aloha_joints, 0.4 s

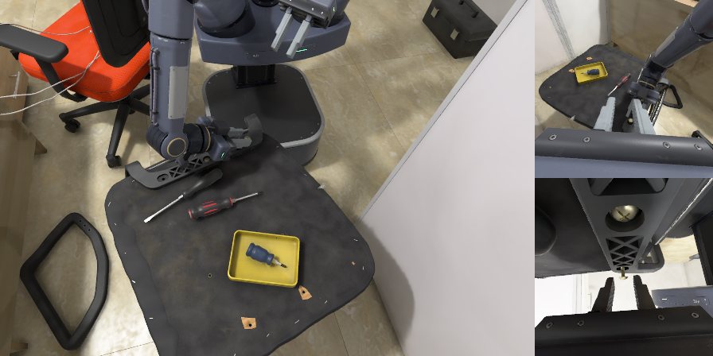R joints 3 63 -32 88 49 80 17, 421 -172 588, -29 79 -54, -94 -34 1, 28. L joints -23 19 19 129 49 -14 113, 399 -77 836, 56 -59 -57, -73 -69 0, 26. Torso joints 297. Camera 943 -277 1275, -48 17 -86, 25 97 6
[-0.400, 0.333, 0.337, 2.245, 0.858, -0.238, 1.975, 0.24, 0.049, 1.102, -0.551, 1.532, 0.862, 1.404, 0.294, 0.26, 0.297]

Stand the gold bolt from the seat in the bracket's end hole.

[-0.400, 0.333, 0.337, 2.245, 0.858, -0.238, 1.975, 0.24, 0.050, 0.977, -0.589, 1.488, 0.787, 1.538, 0.373, 0.26, 0.297]
